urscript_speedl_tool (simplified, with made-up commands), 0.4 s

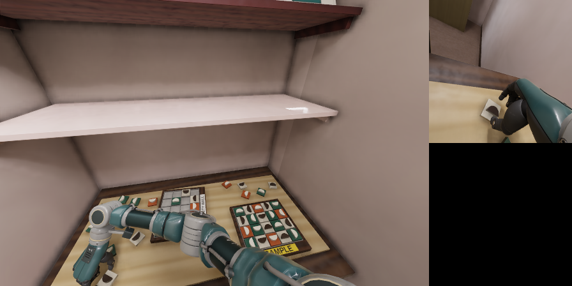R -380 638 199, -1 100 0, -31 0 -95, 26, tips 15 19 124, 15 75 125, 6 44 74, -10 40 66, -21 39 60. Base. Camera 693, 0 49 87, 100 0 0

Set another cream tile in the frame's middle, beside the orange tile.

speedl(in_tool([-0.001, -0.003, 0.016, 0.00, 0.00, -0.02]), a=5)
rq_move(205)
set_thumb([0.000, 0.014, 0.000])
set_index([0.000, -0.012, 0.000])
set_middle([0.000, 0.000, 0.000])
set_ring([0.000, 0.000, 0.000])
set_little([0.000, 0.000, 0.000])
set_base([0.000, 0.000, 0.000])
